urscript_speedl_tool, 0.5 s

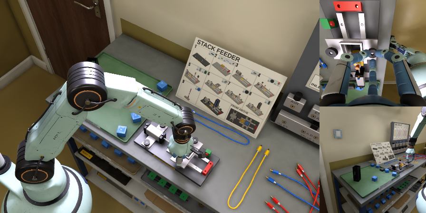R 71 1113 591, 0 100 0, -92 0 -40, 19, tips 0 -15 147, 13 8 146, -19 11 150. Base. Camera 2104, 0 80 60, 100 1 0

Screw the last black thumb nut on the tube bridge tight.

speedl(in_tool([0.000, 0.000, -0.007, 0.00, 0.01, -1.95]), a=5)
rq_move(228)
set_thumb([0.000, 0.000, 0.000])
set_index([0.000, 0.000, 0.000])
set_middle([0.014, -0.008, -0.008])
set_base([0.000, 0.000, 0.000])
